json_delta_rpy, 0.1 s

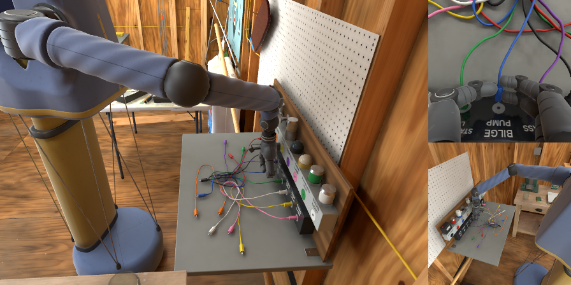R 864 35 48, 9 4 -100, -30 95 2, 4, tips 0 -16 158, 15 8 160, -15 13 160. Base. Camera 874 -969 837, -21 81 -54, 97 26 1

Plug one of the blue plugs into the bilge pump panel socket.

{"arm": {"position": {"x": 4.9, "y": 1.3, "z": -0.3}, "rotation": {"roll": -0.3, "pitch": 0.1, "yaw": 0.6}, "grip": 0.00}}
